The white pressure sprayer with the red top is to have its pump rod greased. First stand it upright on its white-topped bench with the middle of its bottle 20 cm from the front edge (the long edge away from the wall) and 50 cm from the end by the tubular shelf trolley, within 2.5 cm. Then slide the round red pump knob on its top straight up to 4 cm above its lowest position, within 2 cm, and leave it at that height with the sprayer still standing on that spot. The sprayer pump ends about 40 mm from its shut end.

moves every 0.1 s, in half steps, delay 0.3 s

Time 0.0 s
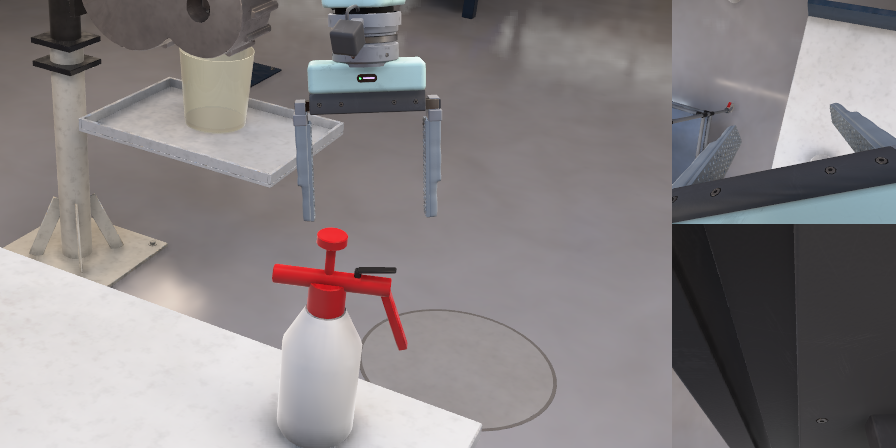C528 R518607459512597477401512499110e535545522

hold
B500498501
B498492504
B497484509
B496476513
B494468517
B493461520
B492454524
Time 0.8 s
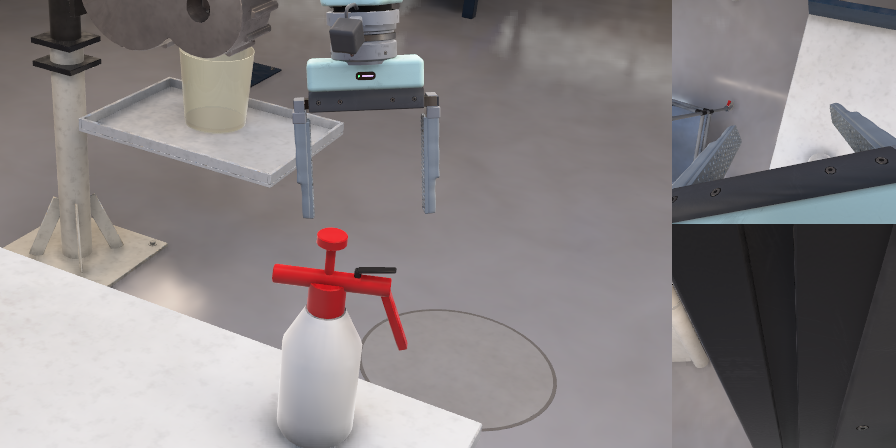C528 R517607461512597477401512497110e534545524

B491449527
B490444530
B490439532
B490436533
B489434535
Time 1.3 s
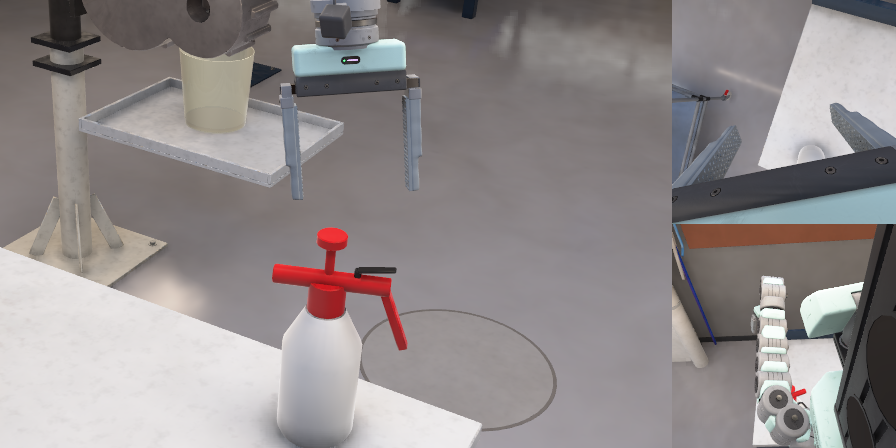C528 R513607475515597479402512487110e523545540

B489432536
B489431536
B489431536
B489432536
B489435535
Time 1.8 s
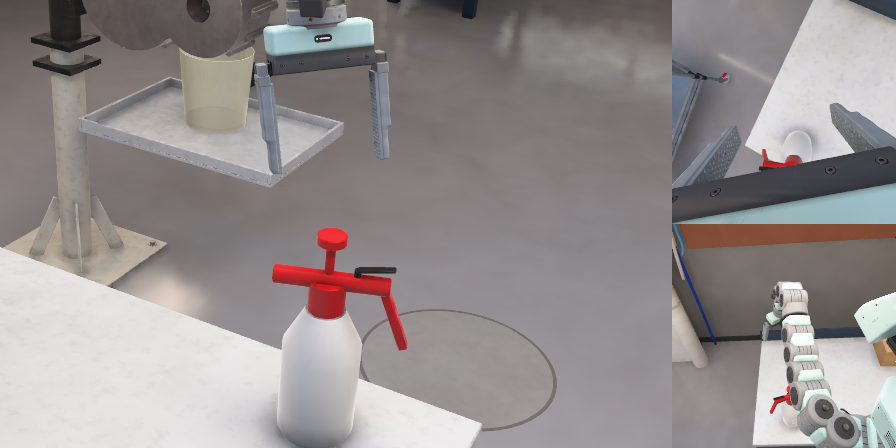C528 R505607492517597481404512474110e506545558

B490438533
B491442530
B491447528
B492452525
B493458522
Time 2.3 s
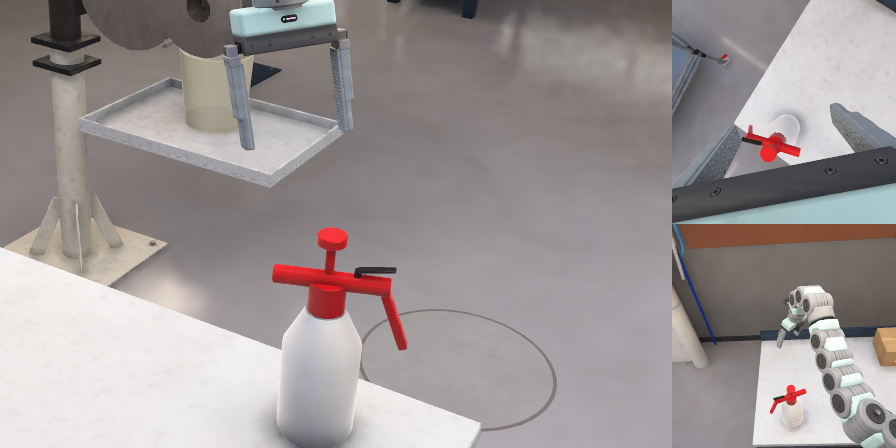C528 R496607507520597483408512461110e488545573

B494465519
B495473515
B496481510
B497488506
hold
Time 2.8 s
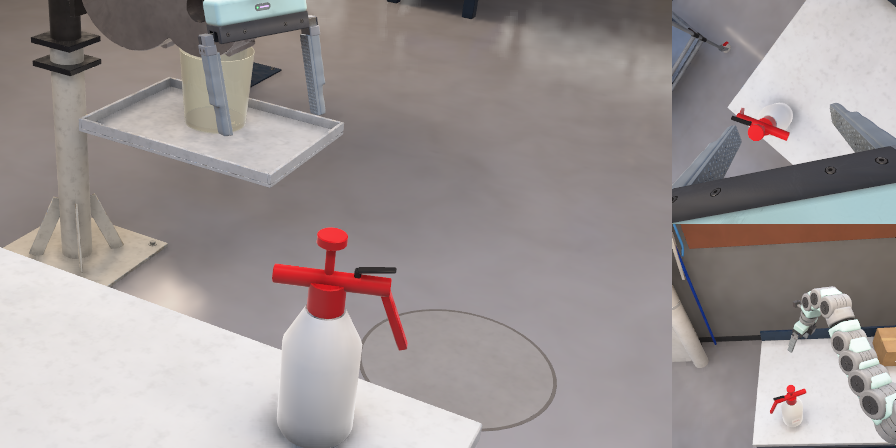C528 R489607515521597485412512455110e478545580

hold
hold
hold
R500502500
R504508499500496500500
